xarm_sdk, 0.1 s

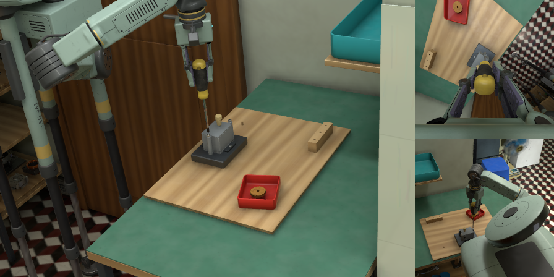R 629 -45 266, 0 0 -100, -85 -53 0, 31. Base. Camera 1503 -1283 1008, -49 70 -52, 85 52 -11
arm.set_servo_cartesian([628.8, -44.8, 266.4, -179.8, 0.1, -58.1])
arm.set_gripper_position(218)
base.move(0.0, 0.0, 0.0)

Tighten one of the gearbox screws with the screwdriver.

arm.set_servo_cartesian([628.8, -43.3, 266.4, -180.0, -0.1, -26.8])
arm.set_gripper_position(0)
base.move(-0.1, -0.2, 0.0)
